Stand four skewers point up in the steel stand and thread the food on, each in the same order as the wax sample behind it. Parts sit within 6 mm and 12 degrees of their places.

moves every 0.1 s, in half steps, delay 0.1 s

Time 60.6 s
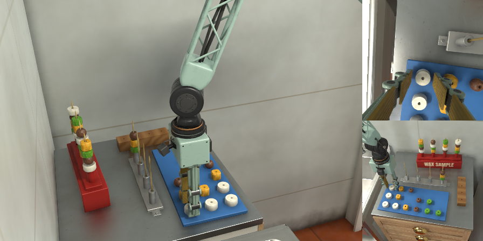C528 R496689472500600500473500596052e548498470

hold
hold
R500498500500500500481
R500500500
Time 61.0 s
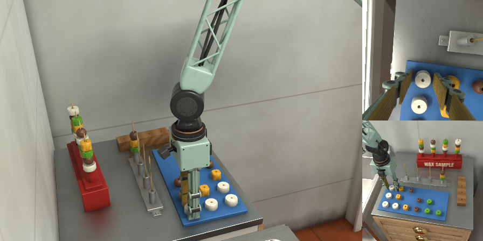C528 R496691472500600500473500596052e547499470

hold
hold
hold
hold
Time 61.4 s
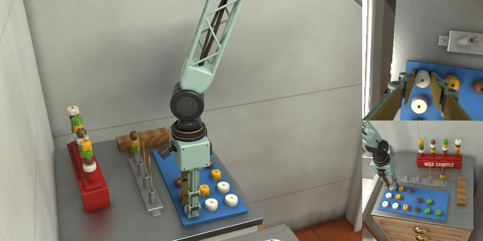C528 R496691472500600500473500596036e547499470

R500500500500500500495
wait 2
R500486500
R499470501
R497444511
R487428525
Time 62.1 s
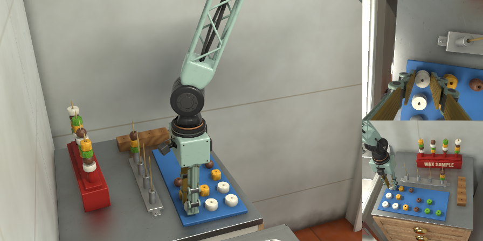C528 R496687473500600500473500596036e548497470

R476430551499498499500
R465448575
R458466591
R457470595
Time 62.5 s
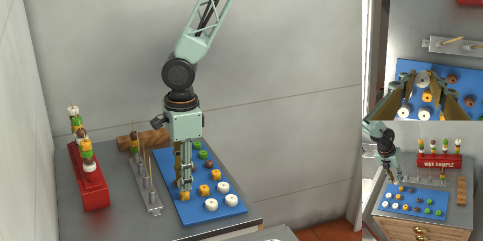C528 R491673484500600499472501596036e555490476

R455474597503500500500
R455474597
R455474597504498502500
R455472597
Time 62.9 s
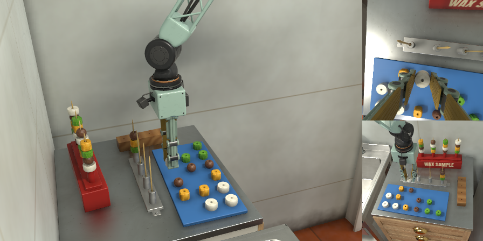C528 R481667504501600498472502596036e555493488

R455474597
R457474595
R457474595
R455474597503498503500
